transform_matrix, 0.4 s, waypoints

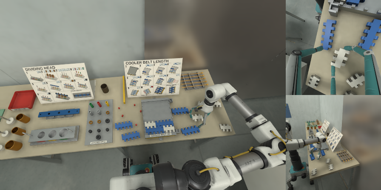R 354 -436 50, -22 5 -97, 95 -22 -22, 85, tips 0 -48 200, 43 25 200, -43 24 199. Base. Head -6 60. Camera 66 -19 994, 49 -4 -87, -10 -99 -1
matrix: 0.225 0.949 -0.219 0.354 0.974 -0.220 0.047 -0.436 -0.004 -0.224 -0.975 0.050; gripper: 0.085; thumb: 0.000 -0.048 0.200; index: 0.043 0.025 0.200; middle: -0.043 0.024 0.199
base: 0.000 0.000 0.000
head: -0.100 1.050

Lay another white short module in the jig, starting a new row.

matrix: 0.205 0.951 -0.231 0.365 0.979 -0.199 0.049 -0.326 0.001 -0.236 -0.972 0.060; gripper: 0.069; index: 0.035 0.022 0.199; middle: -0.034 0.022 0.199
head: -0.097 1.050
